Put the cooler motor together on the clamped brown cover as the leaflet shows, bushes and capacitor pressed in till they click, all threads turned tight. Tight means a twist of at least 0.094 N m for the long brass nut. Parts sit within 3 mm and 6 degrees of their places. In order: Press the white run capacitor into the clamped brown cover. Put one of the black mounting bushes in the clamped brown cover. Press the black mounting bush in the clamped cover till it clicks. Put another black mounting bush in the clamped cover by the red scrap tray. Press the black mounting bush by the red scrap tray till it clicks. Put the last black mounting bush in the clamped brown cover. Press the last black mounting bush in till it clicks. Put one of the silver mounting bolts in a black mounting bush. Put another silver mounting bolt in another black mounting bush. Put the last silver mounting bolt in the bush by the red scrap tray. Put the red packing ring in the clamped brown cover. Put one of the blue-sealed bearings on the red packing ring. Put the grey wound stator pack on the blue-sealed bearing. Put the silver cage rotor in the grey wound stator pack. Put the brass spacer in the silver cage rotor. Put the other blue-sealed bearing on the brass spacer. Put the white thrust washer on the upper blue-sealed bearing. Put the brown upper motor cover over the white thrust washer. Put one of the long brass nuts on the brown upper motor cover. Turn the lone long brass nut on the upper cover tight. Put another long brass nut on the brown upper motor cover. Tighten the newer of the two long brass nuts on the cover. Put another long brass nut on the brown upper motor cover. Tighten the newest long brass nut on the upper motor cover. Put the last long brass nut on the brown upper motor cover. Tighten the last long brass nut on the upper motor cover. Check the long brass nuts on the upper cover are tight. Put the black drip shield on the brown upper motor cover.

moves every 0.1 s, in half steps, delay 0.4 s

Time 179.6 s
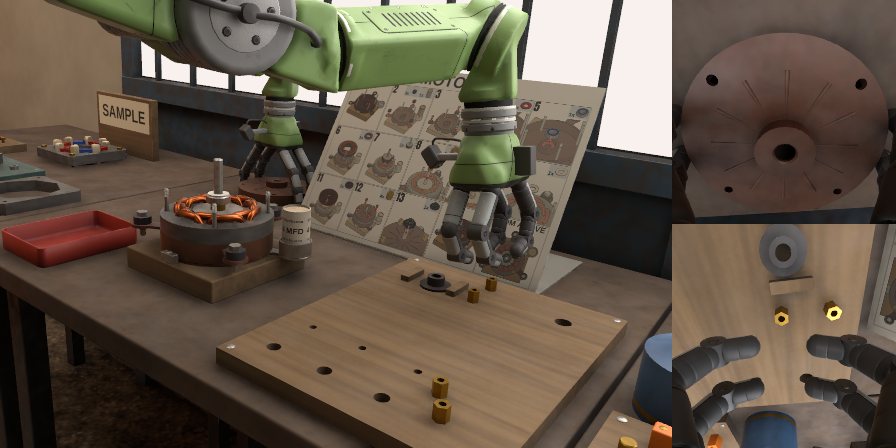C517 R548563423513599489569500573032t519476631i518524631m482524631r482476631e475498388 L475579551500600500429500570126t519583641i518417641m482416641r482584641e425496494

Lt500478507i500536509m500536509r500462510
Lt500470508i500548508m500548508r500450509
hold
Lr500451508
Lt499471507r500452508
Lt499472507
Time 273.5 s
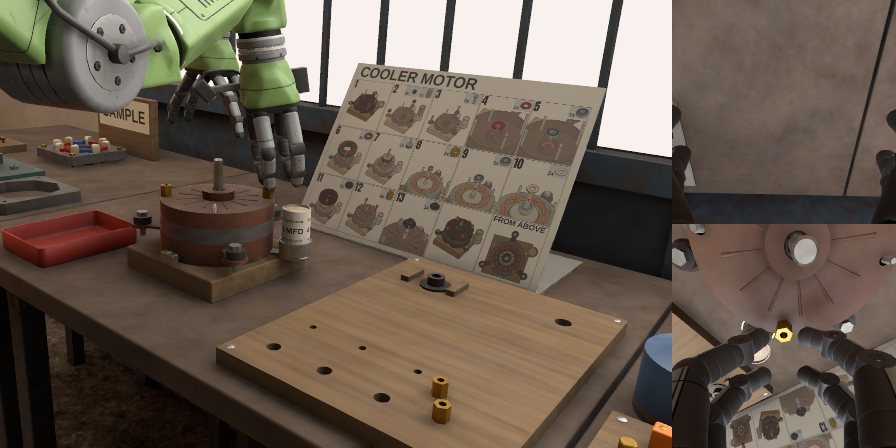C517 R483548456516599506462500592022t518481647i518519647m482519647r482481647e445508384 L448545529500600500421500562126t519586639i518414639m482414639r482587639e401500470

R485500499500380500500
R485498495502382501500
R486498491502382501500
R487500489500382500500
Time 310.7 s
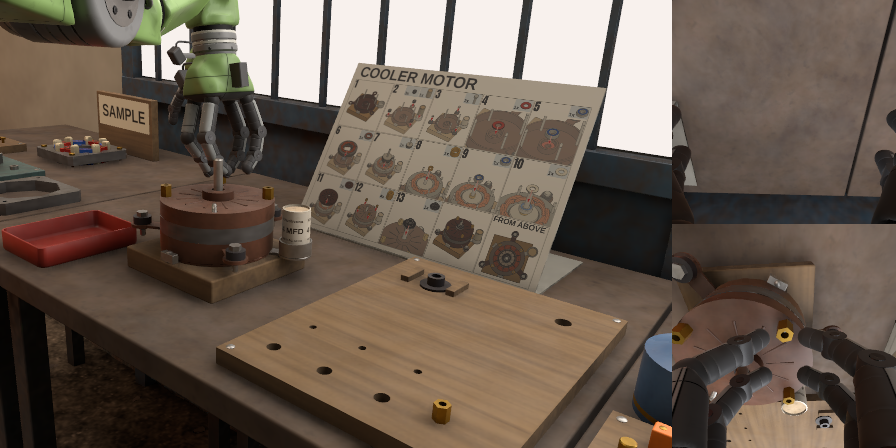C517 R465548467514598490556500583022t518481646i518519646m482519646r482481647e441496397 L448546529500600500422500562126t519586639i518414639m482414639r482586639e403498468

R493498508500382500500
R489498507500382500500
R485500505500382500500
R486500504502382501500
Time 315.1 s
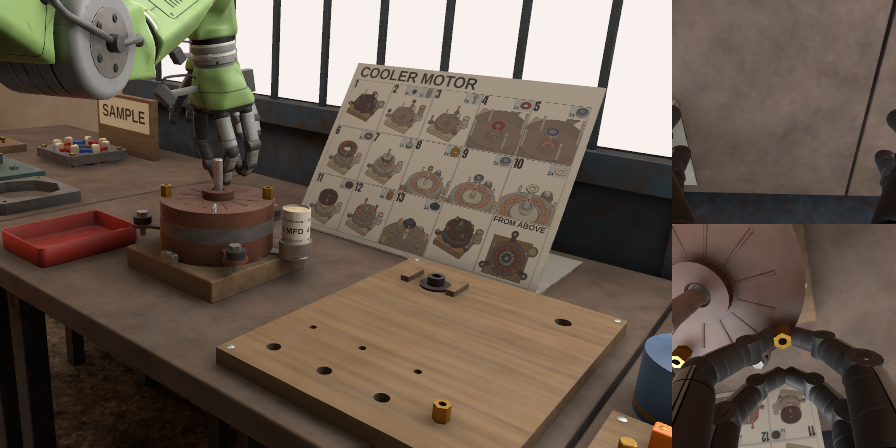C517 R465551472514598510446499584007t518488646i518511647m482506645r482495645e441506391 L448545529500600500422500562126t519586639i518414639m482414639r482586639e403497468

R491496484499616502500
R488496487499618502500e510462525
R485496488499618502500
R484496492499616502500
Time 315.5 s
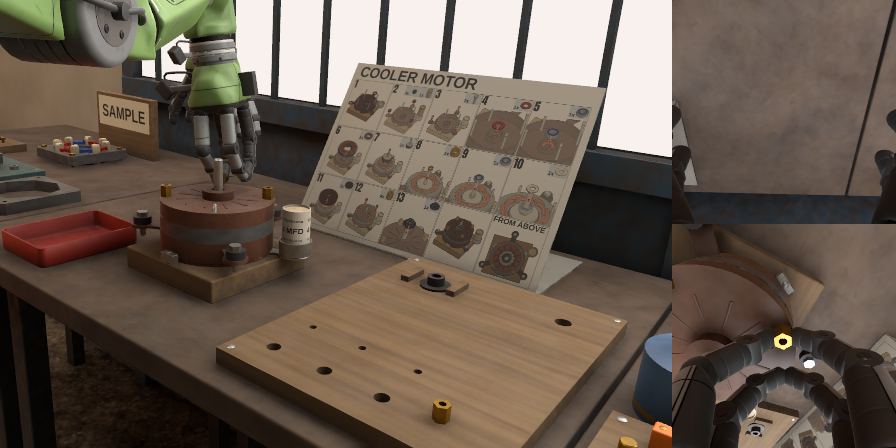C517 R466551467516598494541499591007t519488646i518511647m482506645r482495645e441497396 L448545529500600500422500562126t519586639i518414639m482414639r482586639e403497467

R483496494499618502500
R484494498502618501500e513478507
R485494501502610501500e511492500
R489496500502568501500e508498501
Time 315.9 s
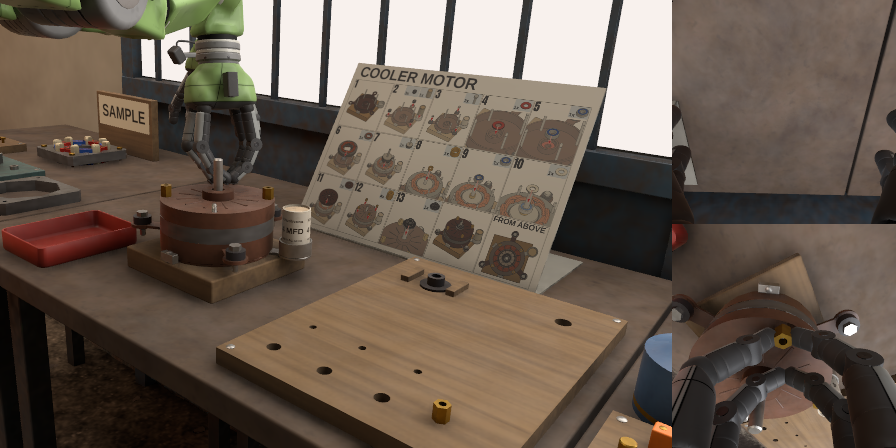C517 R463551465507599484592500538007t518488646i518511647m482506645r482495645e442491399 L448545529501600500422500562126t519586639i518414639m482414639r482586639e403497467

R496496501500524500500i499479490
R498496499500504500500
hold
R499498497500500500500
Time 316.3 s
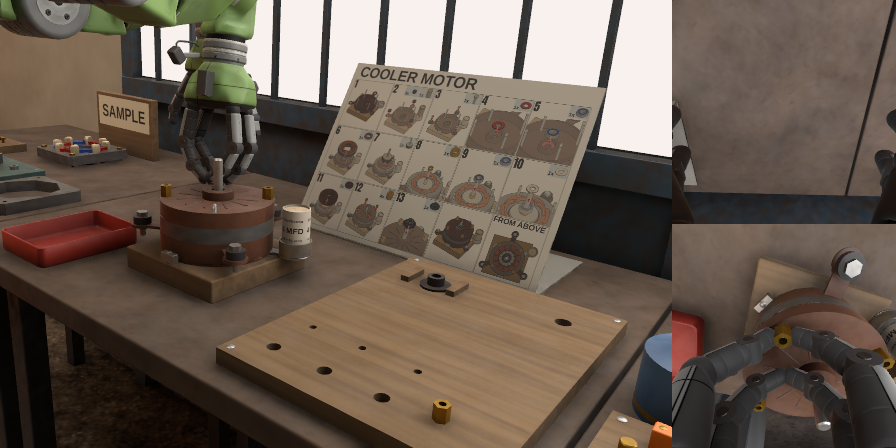C517 R460551465493599484591500459007t519488646i518511647m482506645r482495645e444486400 L448545529501600500422500562126t519586639i518414639m482414639r482586639e402497467

hold
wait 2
R499496497502500501500t500511496i499482492m500485493r500514493
R499494497t500505498i500492497m500494497r500506497
R498490499t500499500i500501500m500501500r500499500
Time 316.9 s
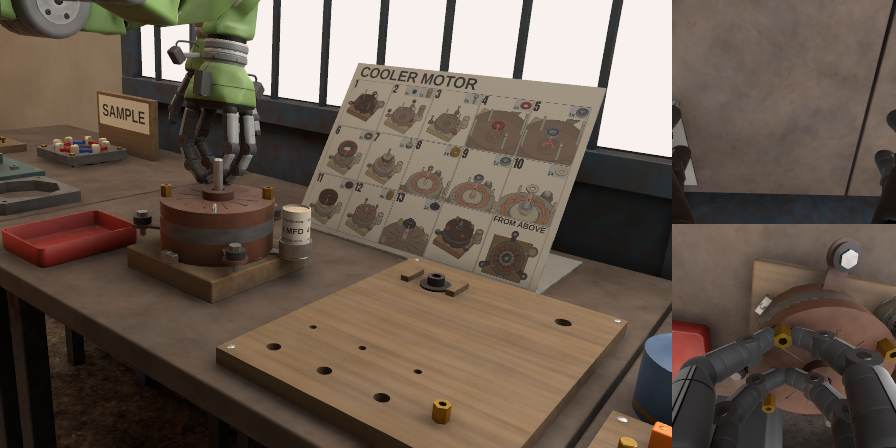C517 R460551465492598484589500455007t519488646i518511647m482506645r482495645e445486400 L448545529501600500422500562126t519586639i518414639m482414639r482586639e402497467

R498488499m500502500r500498500
R499484497t500498500i500501500m500502500r500498500
R499484496500492500500t500498500i500501500m500502500r500498500
R506490494500450500500t500495500i500503499m500505500r500495500
R513496494500408500500t500495500i500505499m500509500r500490500
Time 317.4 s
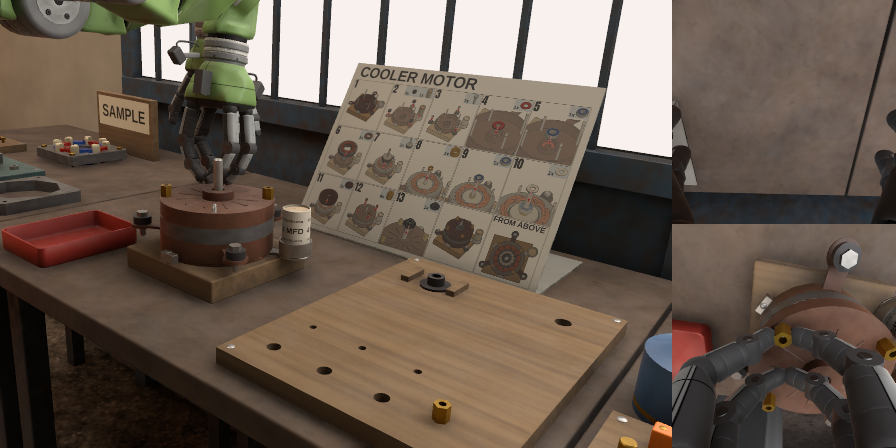C517 R460550465492598485589500454011t519487647i518514647m482507646r482494646e445485400 L448545529501600500422500562126t519586639i518414639m482414639r482586639e402497467

R514498496500388500500t500497500m500509501r500491501
R513498500500382500500r500493501
R512500502500382500500
R511500504501382498500
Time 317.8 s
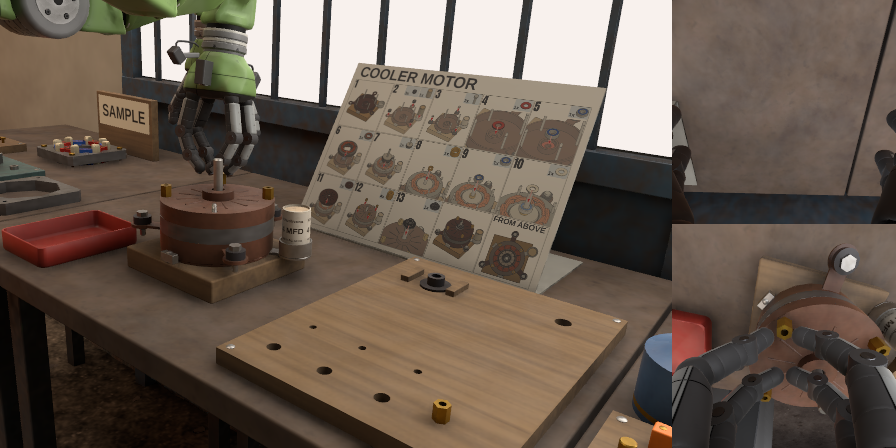C517 R460548465494599484595500469015t519484647i518515647m482510646r482491646e444485400 L448545529501600500422500562126t519586639i518414639m482414639r482586639e402497467

R508498507501382498500
R507498509500382500500
R505498510500382500500
R502500511500382500500
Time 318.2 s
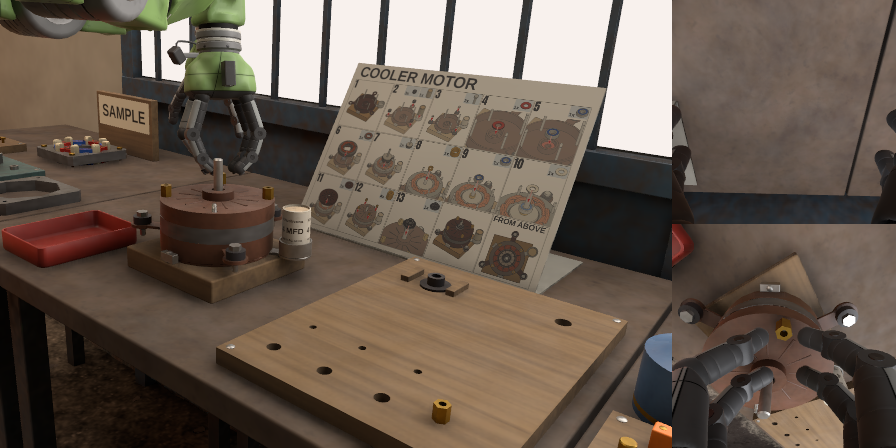C517 R464548466508599485586500551022t519481647i518519646m482518646r482482647e442491399 L448545529501600500422500562126t519586639i518414639m482414639r482586639e403497467

R498500512500382500500
R494498511500382500500
R492498510503382499500
R489500507503382499500
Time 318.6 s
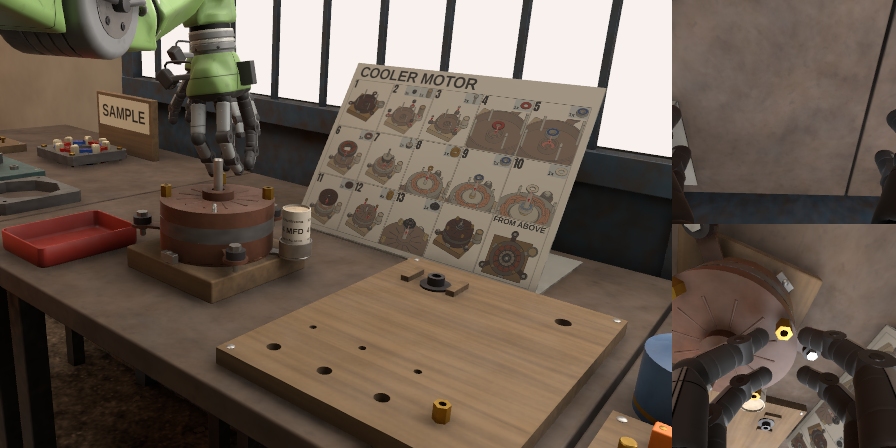C517 R466548468517599497516500599022t519481647i518519646m482518647r482481647e440499395 L448545529501600500422500562126t519586639i518414639m482414639r482586639e403497468

R488500504500382500500
R486498504500382500500
R485498501500382500500
R484498497500382500500
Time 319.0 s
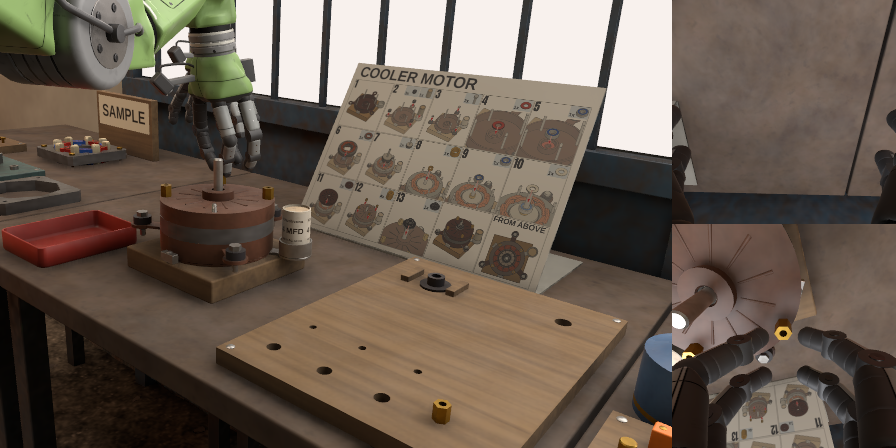C517 R464548472512598513426499567022t519481647i518519646m482519647r482481647e441506390 L448545529501600500422501562126t519586639i518414639m482414639r482586639e403497468

R486498493500382500500
R487498489500382500500
R490498486502382501500
R492500487502382501500
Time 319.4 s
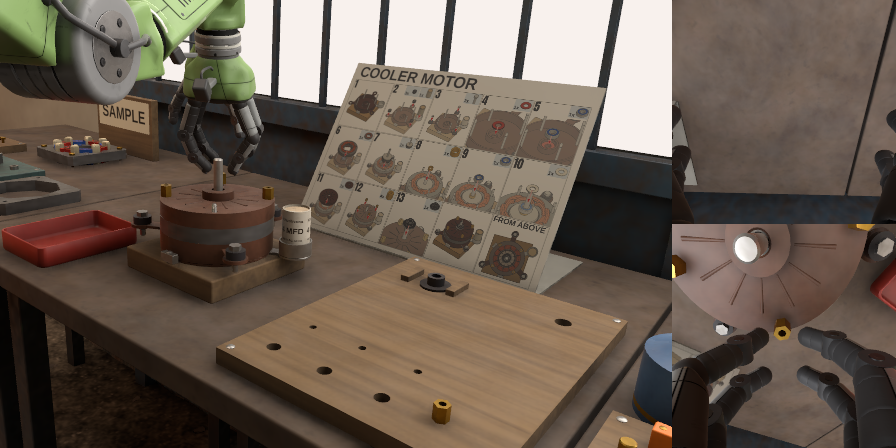C517 R461548473499598517400500497022t519481647i518519646m482519647r482481647e442507390 L448545529501600500422500562126t519586639i518414639m482414639r482586639e403497468

R495510485501382498500
R497518484501392498500
R498514489500432500500
R498504495500476500500
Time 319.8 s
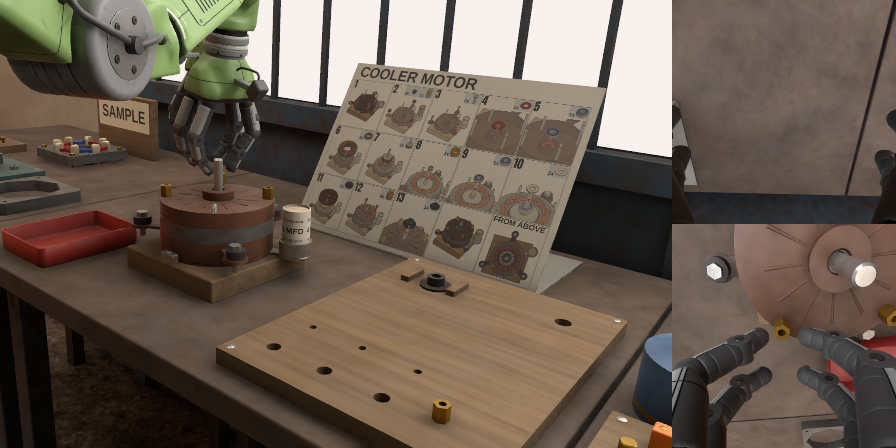C517 R458548471486598511439500421022t519481647i518519646m482519647r482481647e445506393 L448545529501600500422500562126t519586639i518414639m482414639r482586639e403497467

hold
hold
Rt500503500i500498500m500497500r500503500
Rt500505500i500495500m500495500r500505500
